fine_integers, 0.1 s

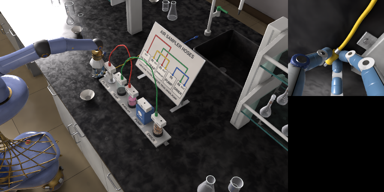R 646 -91 838, -10 8 -99, -1 -100 -8, 10, tips 0 -16 149, 7 10 149, -9 8 148. Base. Camera 124 -1348 2152, 38 53 -76, 81 -58 0
64621,-9073,83849,-30604,46,1481,1027,0,-1570,14897,713,969,14896,-856,794,14790,0,0,0

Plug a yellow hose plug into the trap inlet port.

64547,-9012,83921,-30596,48,1542,970,0,1369,13129,193,-1195,14144,-131,-1225,13902,-1,-1,3
